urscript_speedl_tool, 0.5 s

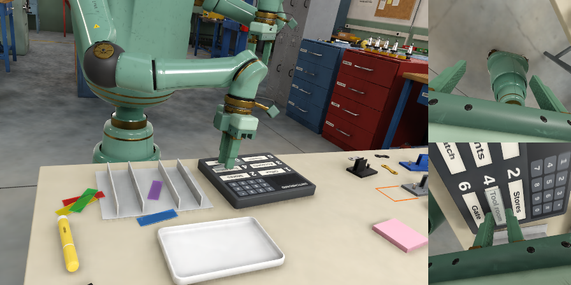R 74 333 709, -6 99 -9, 45 -5 -89, 21. L 162 155 1102, 0 100 0, -52 0 -85, 110. Camera 381, 5 38 92, 99 -14 0

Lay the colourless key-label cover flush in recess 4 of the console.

speedl(in_tool([-0.002, -0.006, 0.011, -0.01, 0.01, 0.00]), a=5) # right
rq_move(220) # right
speedl(in_tool([0.000, 0.000, 0.000, 0.00, 0.00, 0.00]), a=5) # left
rq_move(0) # left
